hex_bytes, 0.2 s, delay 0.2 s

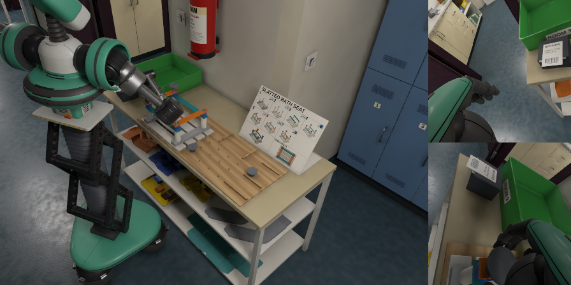R -349 1048 1599, 2 100 -1, -26 2 96, 47, tips 15 16 124, 24 78 125, 6 78 125, -10 41 66, -21 39 60. L -823 889 1700, 0 100 -1, -34 0 -94, 96, tips 15 12 123, 21 -106 124, 4 -106 125, -13 -107 122, -28 -104 102. Base. Camera 1220, 1 65 76, 100 -2 0

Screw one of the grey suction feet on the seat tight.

7FF7F58028087F02E0842800800800800800800800800800800800800800800800800800800800800800000800800800800800800800800800800800800800800800800800800
